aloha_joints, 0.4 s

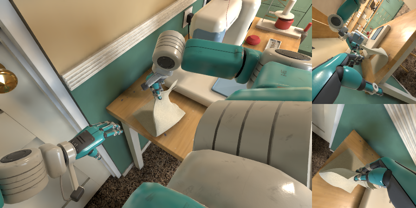R joints -29 70 29 122 59 -80 39, 251 -317 902, -32 5 -95, 90 -28 -32, 0, tips 11 22 84, 17 32 83, 1 31 84, -9 30 81, -14 25 36. L joints 93 11 -122 99 19 6 61, 261 -130 900, -4 -40 -91, 10 91 -41, 63, tips 10 8 81, 14 -69 82, 3 -69 83, -8 -70 80, -19 -69 68. Torso joints 370. Head -55 52. Camera 81 -64 1253, 35 -50 -79, -82 -57 0
[1.626, 0.187, -2.128, 1.720, 0.338, 0.097, 1.057, 1.00, 0.010, 0.008, 0.081, 0.014, -0.069, 0.082, 0.003, -0.069, 0.083, -0.008, -0.070, 0.080, -0.019, -0.069, 0.068, -0.514, 1.228, 0.498, 2.132, 1.033, -1.389, 0.675, 0.00, 0.011, 0.022, 0.084, 0.017, 0.032, 0.083, 0.001, 0.031, 0.084, -0.009, 0.030, 0.081, -0.014, 0.025, 0.036, 0.370, -0.960, 0.908]

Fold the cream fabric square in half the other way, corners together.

[1.626, 0.187, -2.129, 1.719, 0.338, 0.098, 1.057, 1.00, 0.010, 0.008, 0.081, 0.014, -0.069, 0.082, 0.003, -0.069, 0.083, -0.008, -0.070, 0.080, -0.019, -0.069, 0.068, -0.468, 1.289, 0.397, 2.083, 1.046, -1.334, 0.711, 0.00, 0.012, 0.047, 0.075, 0.012, 0.022, 0.078, 0.004, 0.024, 0.080, -0.009, 0.029, 0.081, -0.014, 0.025, 0.036, 0.370, -0.962, 0.905]
